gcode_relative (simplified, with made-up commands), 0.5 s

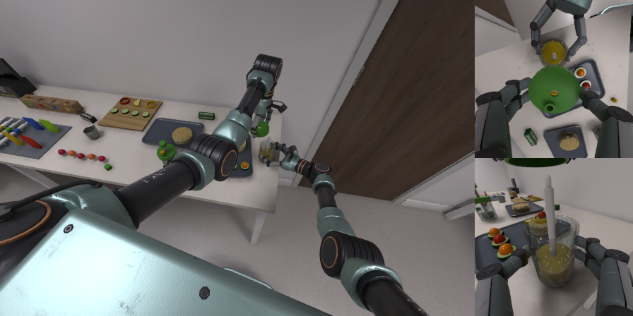R 648 72 55, 38 89 -24, 92 -39 0, 61, tips 0 -40 145, 12 37 146, -12 38 146. L 657 125 177, -1 0 -100, -98 18 1, 68, tips 0 44 145, 12 -41 146, -12 -40 147. Base. Head 20 53. Camera 125 26 684, 56 21 -80, 34 -94 0

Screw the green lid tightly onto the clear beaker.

T1 G91 G1 X-0.2 Y-0.2 Z1.2 A0.0 B0.0 C0.0 S46.2
T2 G91 G1 X0.0 Y0.0 Z0.0 A0.0 B0.0 C0.0 S52.8
